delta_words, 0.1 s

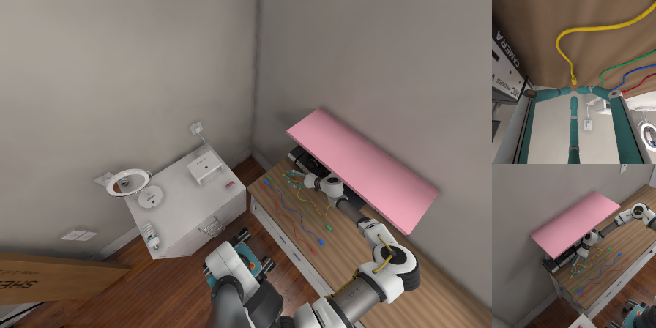R 262 950 421, -55 67 50, -82 -31 -48, 14, tips 0 -13 199, 11 6 199, -11 7 200. Base. Camera 1759, 0 88 47, 100 0 0

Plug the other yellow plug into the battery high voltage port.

R left 6 down 19 away 8 ccw 5t500500501i500500500m500500500 B500500500
